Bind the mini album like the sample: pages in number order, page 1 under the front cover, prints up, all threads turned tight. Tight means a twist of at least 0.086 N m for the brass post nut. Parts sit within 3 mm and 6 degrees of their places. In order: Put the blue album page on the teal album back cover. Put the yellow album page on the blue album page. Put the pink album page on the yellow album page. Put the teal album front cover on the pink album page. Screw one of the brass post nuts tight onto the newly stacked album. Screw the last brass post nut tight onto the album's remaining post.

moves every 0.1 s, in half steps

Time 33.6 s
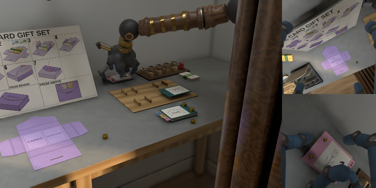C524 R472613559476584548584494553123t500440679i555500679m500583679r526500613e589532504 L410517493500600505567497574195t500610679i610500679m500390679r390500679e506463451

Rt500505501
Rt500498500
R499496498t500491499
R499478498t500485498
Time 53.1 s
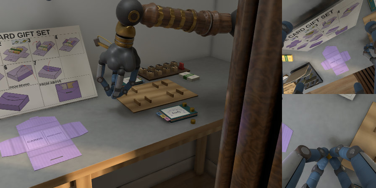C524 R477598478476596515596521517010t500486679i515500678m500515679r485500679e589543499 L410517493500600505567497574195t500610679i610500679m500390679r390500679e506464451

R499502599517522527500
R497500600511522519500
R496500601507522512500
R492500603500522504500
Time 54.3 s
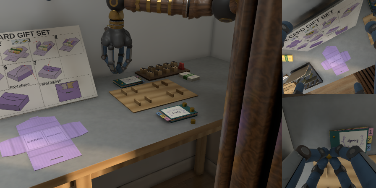C524 R473599542497600502595504468010t500486679i515500678m500515679r485500679e576529503 L409517493500600505567497574195t500610679i610500679m500390679r390500679e506463451

R497506553492512491500
R498512532498508497500
R501506513502504499500
R502500503
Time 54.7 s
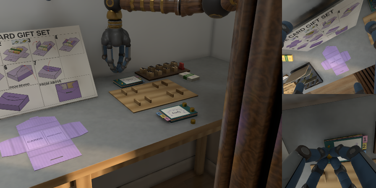C524 R473601548500600499593499463010t500486679i515500678m500515679r485500678e567525502 L409517493500600505567497574195t500610679i610500679m500390679r390500679e506463451

hold
hold
hold
hold
R500498496
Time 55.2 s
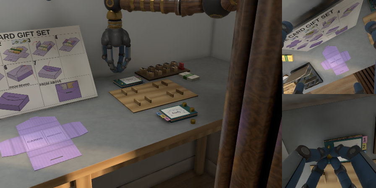C524 R473601548500600500593500463010t500486679i515500678m500515679r485500678e567525502 L409517493500600505567497574195t500610679i610500679m500390679r390500679e506463451

hold
hold
R501496497500494500500
R500496496500460500500
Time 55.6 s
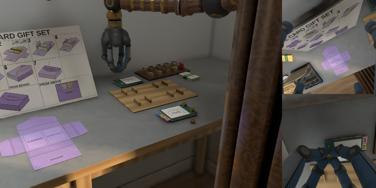C524 R473601548500600500595500469010t500486679i515500678m500515679r485500678e567525502 L409517493500600505567497574195t500610679i610500679m500390679r390500679e506463451

R501498497500422500500r516501491
R501498497500406500500
R501498497500404500500
R501498497500404500500
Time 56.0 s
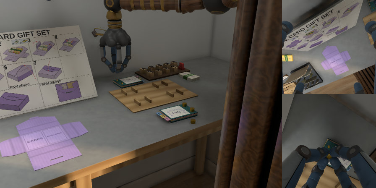C524 R473601548500600500593500537010t500486679i515500678m500515679r485500678e567522503 L409517493500600505567497574195t500610679i610500679m500390679r390500679e506463451

R501496497500404500500
R501498497500404500500e490494499
R499498498500402500500
R501498497500402500500
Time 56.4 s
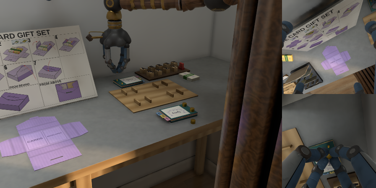C524 R473601548500600500543499590010t500486679i515500678m500515679r485500678e567520504 L409517493500600505567497574195t500610679i610500679m500390679r390500679e506464451

R501496497500404500500
R501498497500404500500
R501498497498404501500
R501496497500404500500e487494498
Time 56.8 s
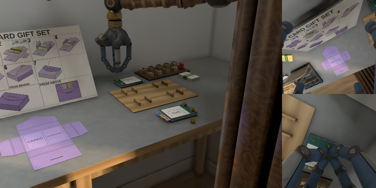C524 R473601548500600500472500596010t500486679i515500678m500515679r485500678e568517505 L409517493500600505567497574195t500610679i610500679m500390679r390500679e506463451

R501496497500404500500
R500498496499404498500
R499498498500410500500
R498498497500444500500
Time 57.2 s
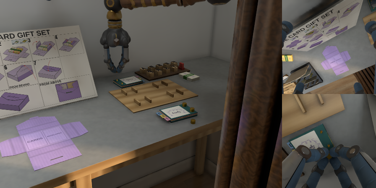C524 R473601548500600500418500557010t500486679i515500678m500515679r485500678e568515505 L409517493500600505567497574195t500610679i610500679m500390679r390500679e506463451

hold
hold
R501498497502500499500
hold
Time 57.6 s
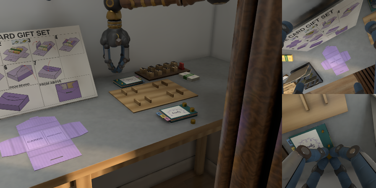C524 R473601548501600500416500554010t500486679i515500678m500515679r485500678e567515505 L409517493500600505567497574195t500610679i610500679m500390679r390500679e506463451

R501500497
R502512496
R502526496
R501534495
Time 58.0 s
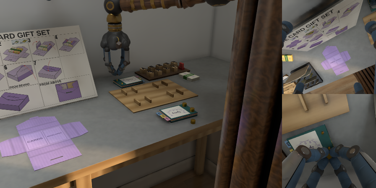C524 R473605548501600500416500554010t500486679i515500678m500515679r485500678e567516505 L409517493500600505567497574195t500610679i610500679m500390679r390500679e506463451

R501534495
R502526496e488524488
R501514497
R501506497
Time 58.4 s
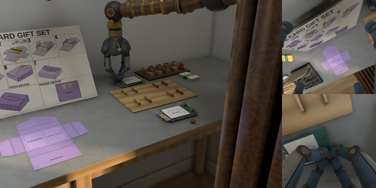C524 R473610548501600500416500554010t500486679i515500678m500515678r485500678e566520504 L409517493500600505567497574195t500610679i610500679m500390679r390500679e506463451

hold
hold
hold
R499500498501540502500e490516492
R499500498501580502500
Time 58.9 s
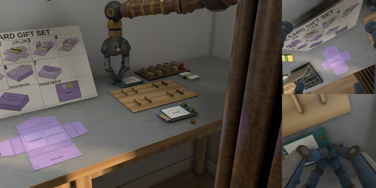C524 R473610548500600500423500564010t500486679i515500678m500515678r485500678e566521503 L409517493500600505567497574195t500610679i610500679m500390679r390500679e506463451

R501500497500594500500
R500500496500596500500
R500500496500596500500e488516491
R501500497500596500500
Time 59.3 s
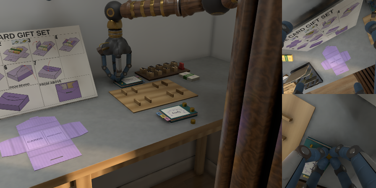C524 R473610548500600500484500599010t500486678i515500678m500515679r485500678e566524502 L409517493500600505567497574195t500610679i610500679m500390679r390500679e506463451

R501500497500596500500
R501500497500596500500i484500491r516499491
R501500497501596502500
R501500497503596501500e489518490
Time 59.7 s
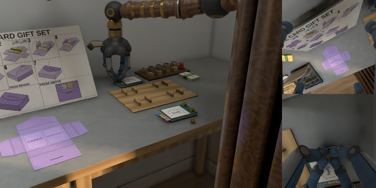C524 R473610548500600500554500584010t500486678i515500678m500515678r485500678e566526502 L409517493500600505567497574195t500610679i610500679m500390679r390500679e506463451

R501500497500596500500
R500500496500596500500
R500500496500596500500
R500500496500596500500
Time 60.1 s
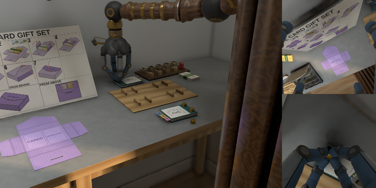C524 R473610548500600500596500526010t500486678i515500678m500515678r485500678e566529500 L409517493500600505567497574195t500610679i610500679m500390679r390500679e506463451

R500500496500596500500
R500500496502596499500e486516488
R501500497502596499500
R501500497500594500500
